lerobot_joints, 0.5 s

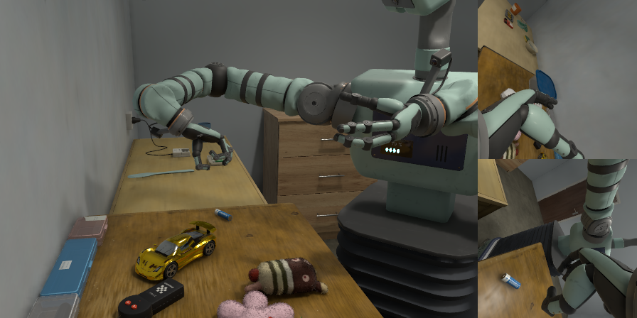R joints 20 100 -14 103 -76 124 -2, 319 -368 120, 10 43 -90, -86 50 14, 18, tips 13 18 91, 14 61 92, 6 37 63. L joints 82 48 -56 139 42 -93 -142, 450 -29 297, 42 -90 14, -87 -34 37, 81, tips 13 10 103, 18 -89 104, 3 -89 105. Torso joints 232. Camera 1019 190 397, -78 -56 -27, -58 81 0
{"right_j1.pos": 19.5, "right_j2.pos": 99.8, "right_j3.pos": -14.3, "right_j4.pos": 103.4, "right_j5.pos": -76.2, "right_j6.pos": 124.2, "right_j7.pos": -1.7, "right_grip.pos": 22, "right_thumb_x.pos": 13.5, "right_thumb_y.pos": 18.4, "right_thumb_z.pos": 90.6, "right_index_x.pos": 14.1, "right_index_y.pos": 60.8, "right_index_z.pos": 91.6, "right_middle_x.pos": 5.6, "right_middle_y.pos": 36.7, "right_middle_z.pos": 62.5, "left_j1.pos": 82.0, "left_j2.pos": 48.1, "left_j3.pos": -55.8, "left_j4.pos": 139.2, "left_j5.pos": 41.9, "left_j6.pos": -93.0, "left_j7.pos": -142.2, "left_grip.pos": 100, "left_thumb_x.pos": 12.7, "left_thumb_y.pos": 10.2, "left_thumb_z.pos": 103.3, "left_index_x.pos": 17.8, "left_index_y.pos": -89.0, "left_index_z.pos": 104.3, "left_middle_x.pos": 3.4, "left_middle_y.pos": -89.4, "left_middle_z.pos": 105.3, "t1.pos": 232.2}

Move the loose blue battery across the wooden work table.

{"right_j1.pos": 34.3, "right_j2.pos": 92.5, "right_j3.pos": -27.5, "right_j4.pos": 112.6, "right_j5.pos": -100.6, "right_j6.pos": 131.3, "right_j7.pos": 3.6, "right_grip.pos": 22, "right_thumb_x.pos": 13.5, "right_thumb_y.pos": 18.3, "right_thumb_z.pos": 90.6, "right_index_x.pos": 13.8, "right_index_y.pos": 60.8, "right_index_z.pos": 90.8, "right_middle_x.pos": 5.6, "right_middle_y.pos": 36.6, "right_middle_z.pos": 62.5, "left_j1.pos": 82.0, "left_j2.pos": 48.1, "left_j3.pos": -55.8, "left_j4.pos": 139.2, "left_j5.pos": 41.9, "left_j6.pos": -93.0, "left_j7.pos": -142.2, "left_grip.pos": 100, "left_thumb_x.pos": 12.7, "left_thumb_y.pos": 10.2, "left_thumb_z.pos": 103.3, "left_index_x.pos": 17.8, "left_index_y.pos": -89.0, "left_index_z.pos": 104.3, "left_middle_x.pos": 3.4, "left_middle_y.pos": -89.4, "left_middle_z.pos": 105.3, "t1.pos": 232.2}
